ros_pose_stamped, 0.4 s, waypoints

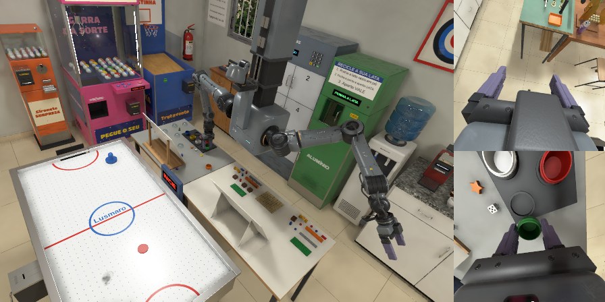R -15 -497 61, 0 0 -100, -100 8 0, 47. L -50 892 453, -10 70 -71, 99 14 0, 94. Base. Camera 968 933 1322, -52 -61 -60, -82 56 13
right_pose: {position: {x: -0.0149, y: -0.4970, z: 0.0609}, orientation: {x: 0.678, y: -0.735, z: 0.001, w: 0.002}}
right_gripper: {position: 0.0472}
left_pose: {position: {x: -0.0497, y: 0.8925, z: 0.4532}, orientation: {x: -0.607, y: -0.698, z: -0.250, w: 0.287}}
left_gripper: {position: 0.0940}
base: {forward: 0.0000, left: 0.0000, turn_left: 0.000}

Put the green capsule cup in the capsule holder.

right_pose: {position: {x: -0.0098, y: -0.5361, z: 0.0532}, orientation: {x: 0.677, y: -0.736, z: 0.000, w: 0.001}}
right_gripper: {position: 0.0413}
left_pose: {position: {x: -0.0496, y: 0.8923, z: 0.4531}, orientation: {x: -0.607, y: -0.698, z: -0.250, w: 0.287}}
